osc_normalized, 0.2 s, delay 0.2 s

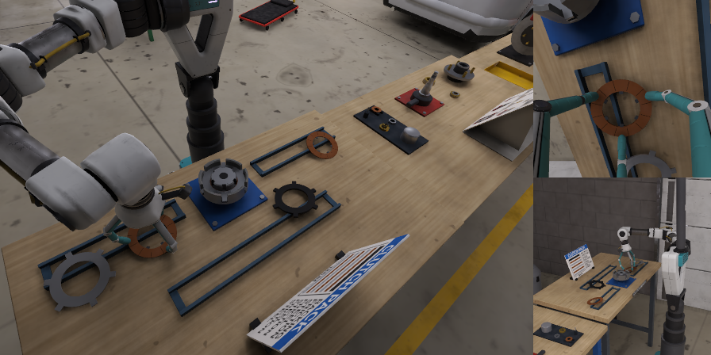R 506 -386 28, -22 -1 -98, 72 -68 -16, 91, tips 0 -52 199, 45 25 199, -46 26 199. Base. Camera 894 -400 621, -49 43 -76, 59 80 8

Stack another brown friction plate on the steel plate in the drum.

[-0.029, 0.214, 0.177, 0.014, -0.065, 0.071, 0.13, 0.000, 0.019, -0.006, -0.025, -0.013, -0.006, 0.019, -0.012, -0.006, 0.000, 0.000, 0.000]
